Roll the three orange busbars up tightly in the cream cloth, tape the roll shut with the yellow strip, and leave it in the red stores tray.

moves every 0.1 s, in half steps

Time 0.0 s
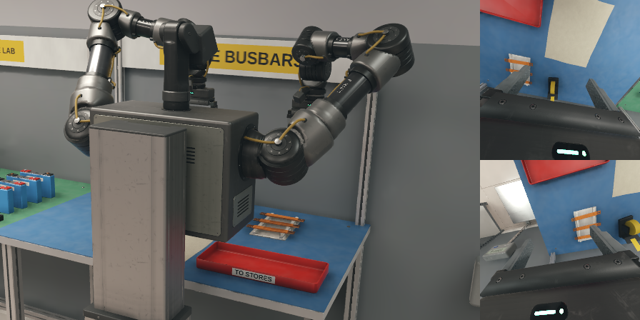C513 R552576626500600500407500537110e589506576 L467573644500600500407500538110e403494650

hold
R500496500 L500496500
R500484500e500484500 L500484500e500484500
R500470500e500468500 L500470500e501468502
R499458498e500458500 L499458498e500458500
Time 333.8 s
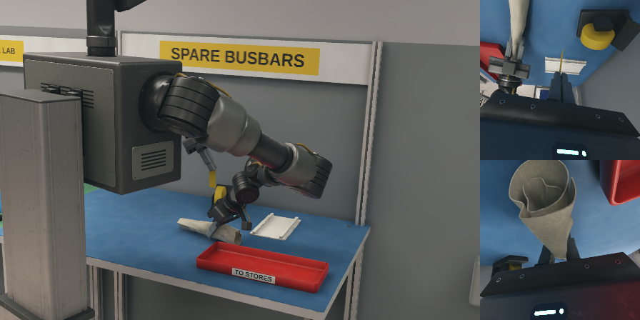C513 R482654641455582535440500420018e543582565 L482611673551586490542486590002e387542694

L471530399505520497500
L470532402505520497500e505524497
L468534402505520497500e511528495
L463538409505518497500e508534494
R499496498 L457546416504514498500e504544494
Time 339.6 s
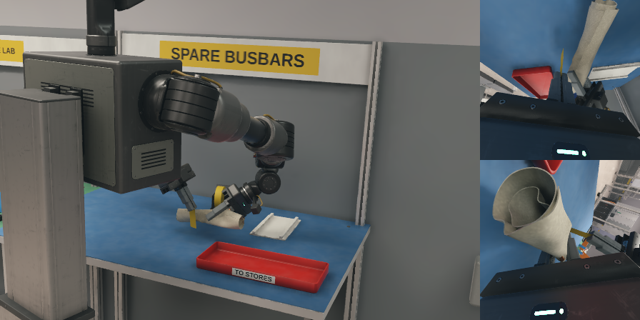C513 R480642639420558489457430444018e525568592 L469631634551585484559479578002e391560690

hold
hold
hold
hold
hold
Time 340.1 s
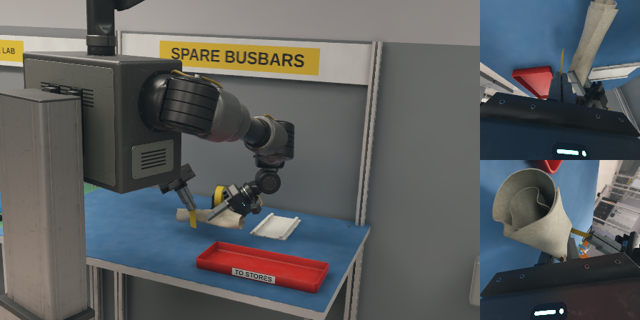C513 R480642639420558489457430444018e525568592 L469631634551585484559479578002e391560690

hold
hold
hold
hold
hold
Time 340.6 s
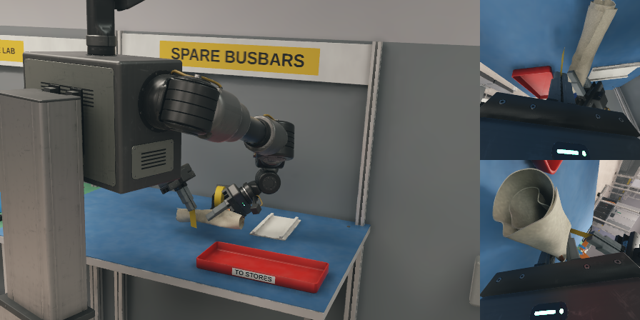C513 R480642639420558489457430444018e525568592 L469631634551585484559479578002e391560690

hold
hold
hold
hold
hold
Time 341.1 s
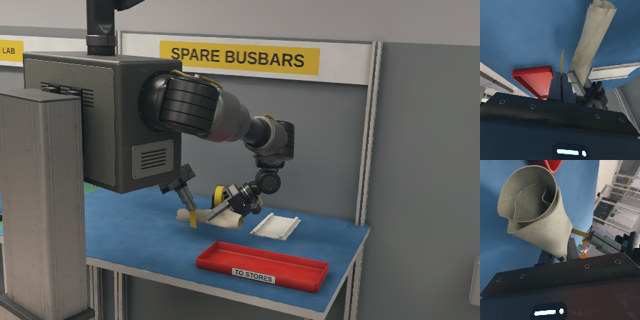C513 R480642639420558489457430444018e525568592 L469631634551585484559479578002e391560690

hold
hold
hold
hold
hold
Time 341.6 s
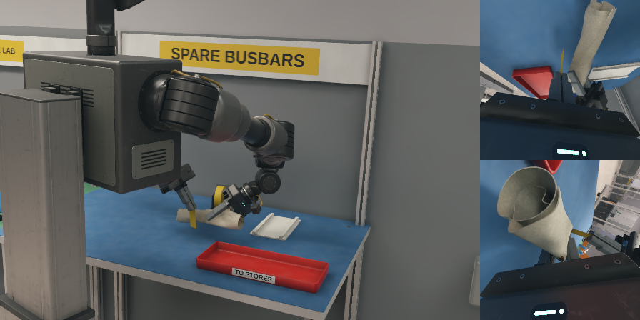C513 R480642639420558489457430444018e525568592 L469631634551585484559479578002e391560690

hold
hold
hold
hold
hold
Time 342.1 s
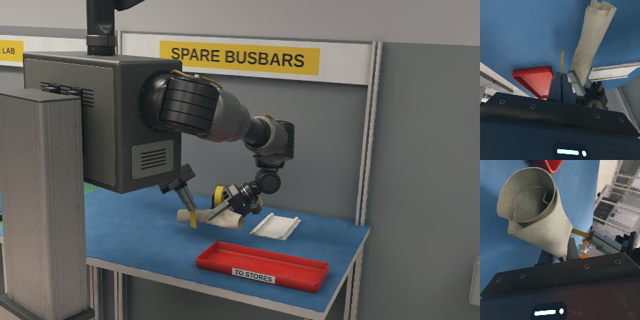C513 R480642639420558489457430444018e525568592 L469631634551585484559479578002e391560690

hold
hold
hold
hold
hold
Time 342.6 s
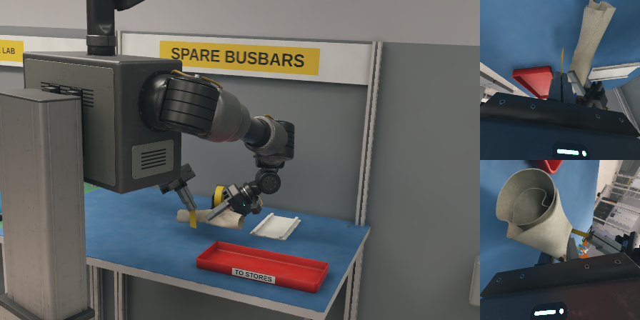C513 R480642639420558489457430444018e525568592 L469631634551585484559479578002e391560690

hold
hold
hold
hold
hold
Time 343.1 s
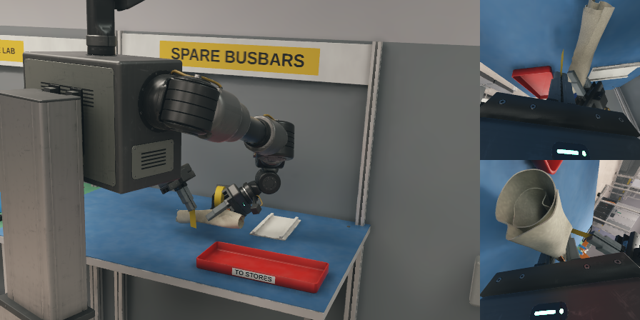C513 R480642639420558489457430444018e525568592 L469631634551585484559479578002e391560690

hold
hold
hold
hold
hold
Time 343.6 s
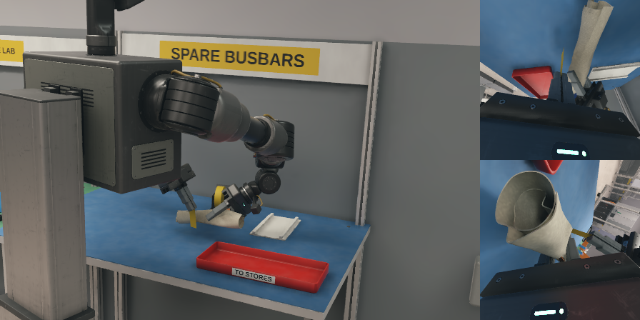C513 R480642639420558489457430444018e525568592 L469631634551585484559479578002e391560690

hold
hold
hold
hold
hold
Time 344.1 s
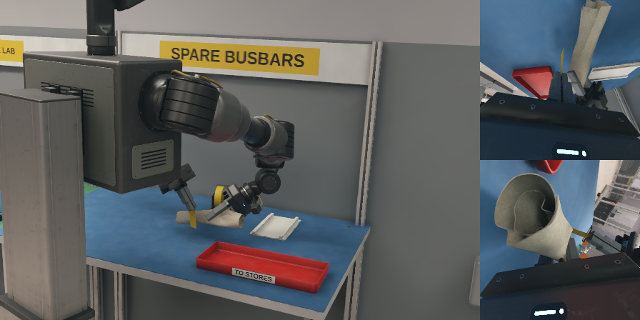C513 R480642639420558489457430444018e525568592 L469631634551585484559479578002e391560690

hold
hold
hold
hold
hold
